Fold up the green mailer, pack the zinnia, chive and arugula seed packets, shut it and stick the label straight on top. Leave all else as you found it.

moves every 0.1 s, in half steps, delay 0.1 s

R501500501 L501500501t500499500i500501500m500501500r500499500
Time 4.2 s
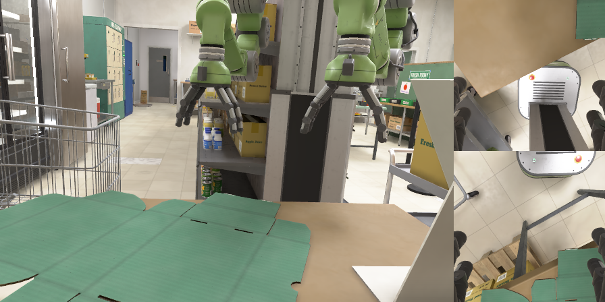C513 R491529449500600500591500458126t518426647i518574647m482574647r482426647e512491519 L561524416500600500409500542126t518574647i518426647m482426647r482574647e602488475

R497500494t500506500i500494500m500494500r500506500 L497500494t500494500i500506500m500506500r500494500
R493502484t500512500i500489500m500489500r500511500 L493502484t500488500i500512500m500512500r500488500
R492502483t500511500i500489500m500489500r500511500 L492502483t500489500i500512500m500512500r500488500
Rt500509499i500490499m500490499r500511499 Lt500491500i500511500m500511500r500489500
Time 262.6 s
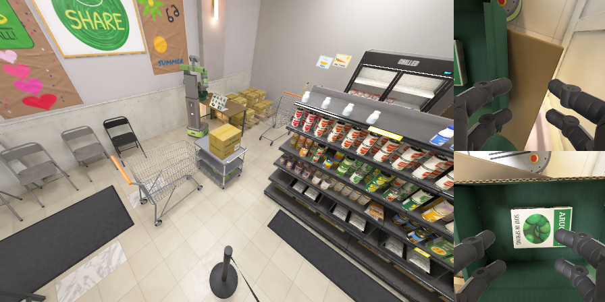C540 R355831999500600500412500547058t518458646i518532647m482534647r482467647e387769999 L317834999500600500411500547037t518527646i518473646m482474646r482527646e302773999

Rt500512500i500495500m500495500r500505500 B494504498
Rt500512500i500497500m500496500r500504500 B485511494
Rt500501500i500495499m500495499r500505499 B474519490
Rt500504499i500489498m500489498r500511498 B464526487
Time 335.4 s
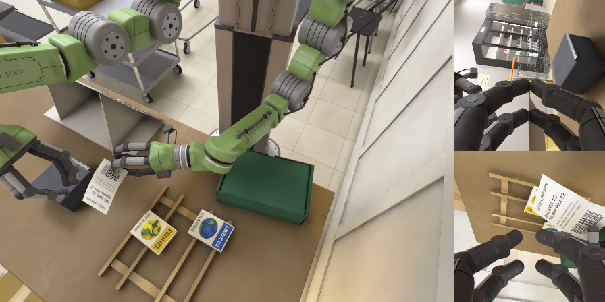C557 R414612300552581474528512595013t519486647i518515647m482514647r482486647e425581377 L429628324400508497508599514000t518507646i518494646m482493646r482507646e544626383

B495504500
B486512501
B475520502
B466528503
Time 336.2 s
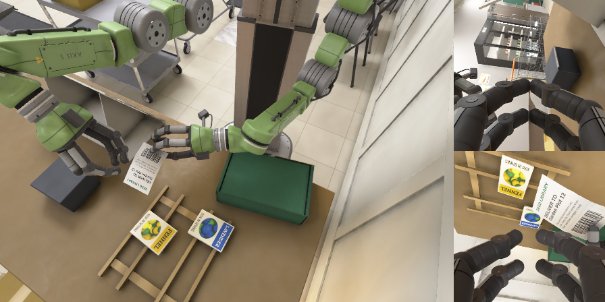C557 R440611313553581475526513596013t519486647i518515647m482514647r482486647e446581389 L454628338400508495507599514000t518507646i518494646m482493646r482507646e565626396

B451540505
B454537505
B460533504
B468527502
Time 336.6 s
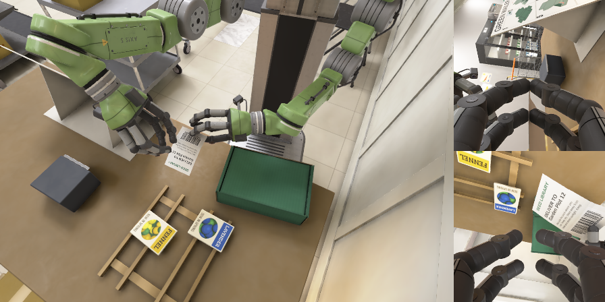C557 R466611328553581475525513596013t519486647i518515647m482514647r482486647e474581404 L480628352400508494507599514000t518507646i518494646m482493646r482507646e592626414

B477519502
B487511501
hold
hold
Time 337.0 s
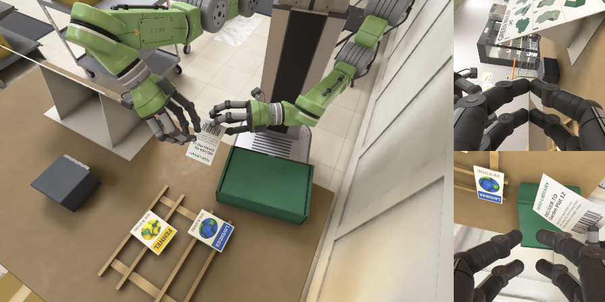C557 R474611332553581476525513596013t519486647i518515647m482514647r482486647e481581409 L488627356400508494507599514000t518507646i518494646m482493646r482507646e599626418

hold
hold
hold
hold
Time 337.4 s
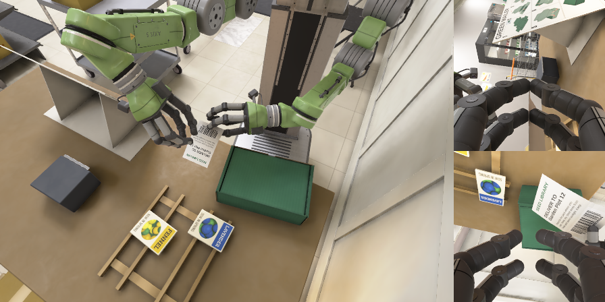C557 R472612331553581476525512596013t519486647i518515647m482514647r482486647e481581409 L486628355401508494507599514000t518507646i518494646m482493646r482507646e599626418

hold
hold
hold
hold
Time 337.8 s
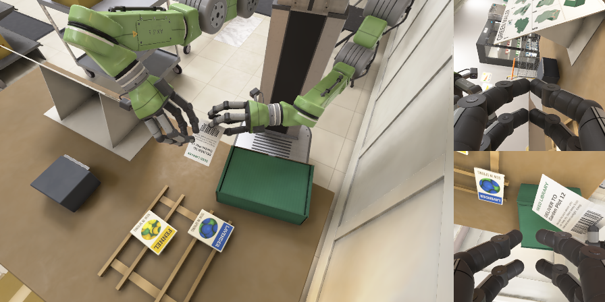C557 R472612331553581476525512596013t519486647i518515647m482514647r482486647e481581409 L487628356401508494507599514000t518507646i518494646m482493646r482507646e599626418

hold
R520510486504502499500 L529498488500496500500
R535522471509502498500 L556498472500494500500
R544532467509502498500 L568498462500492500500
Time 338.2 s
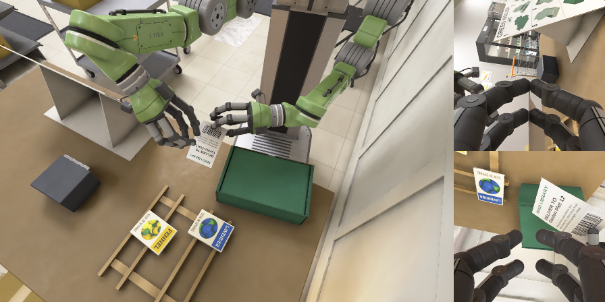C557 R474613330554581477526510596013t519486647i518515647m482514647r482486647e481581408 L490628354401508492507599514000t518507646i518494646m482493646r482507646e600626419

R543532473509502498500 L568500462502492500500
R543534483506502499500 L568500464502492500500
R543534489506502499500 L566500464500492500500
R544538496504504499500 L565498466500490500500
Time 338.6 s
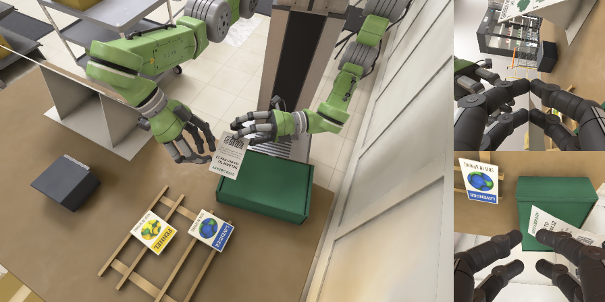C557 R483621324554582482527504596013t519486647i518515647m482514647r482486647e484583403 L504628346401509487506599516000t518507646i518494646m482493646r482507646e604626421

R546540498504502499500 L565498466500490500500
R546544504505502497500 L566500464500492500500
R544540506505502497500 L561500465500492500500
R529526507 L540500478
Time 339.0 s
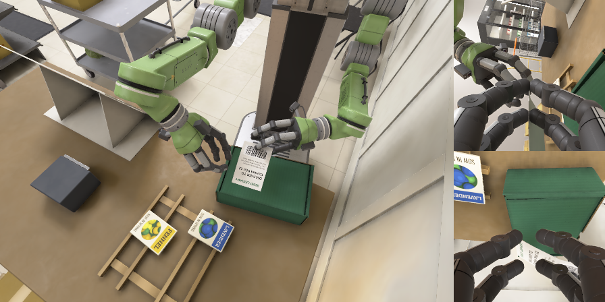C557 R493631324555582484529499596013t519486647i518515647m482514647r482486647e490590404 L519628337402509480505599516000t518507646i518494646m482493646r482507646e606626422

R513508505502500500500
hold
hold
L500498502
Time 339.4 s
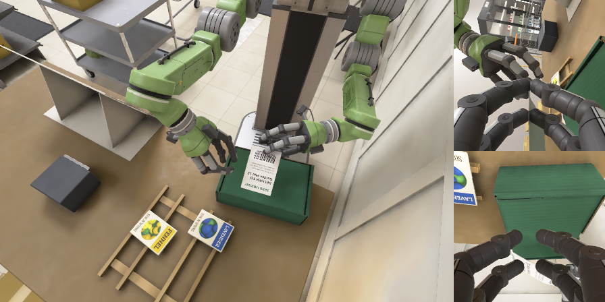C557 R495632324555582485529498596013t519486647i518515647m482514647r482486647e491591404 L521628336403509479505599516000t518507646i518494646m482493646r482507646e606626422

hold
R500498502 L500498502
hold
L500498502
R500498502
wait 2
R517512498 L502524500504500499500
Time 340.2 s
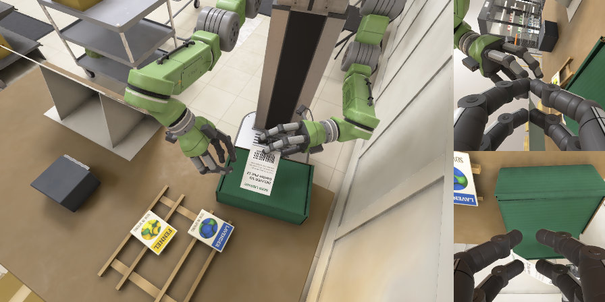C557 R495632324555582485529498596013t519486647i518515647m482514647r482486647e491591404 L521628336403509479505599516000t518507646i518494646m482493646r482507646e606626422

R535526492 L502546502509500498500
R543534489 L506550512517500496500
R544530487 L508538520522500493500
R539522490 L506526518525500491500
